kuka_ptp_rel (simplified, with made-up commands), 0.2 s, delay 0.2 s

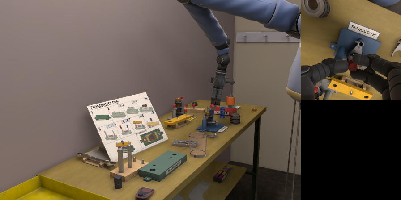R joints 110 3 122 138 57 -17 64, 405 -541 141, 13 -4 -99, 29 96 0, 3, tips 0 -15 158, 15 12 160, -15 10 159. Torso joints 874. Base. Camera 791 1245 573, 0 -98 -22, -100 1 -3

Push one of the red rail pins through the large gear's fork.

PTP_REL {A1 -1.30, A2 0.27, A3 1.66, A4 -1.14, A5 -0.51, A6 -0.09, A7 1.10}
GRIP(0.0)
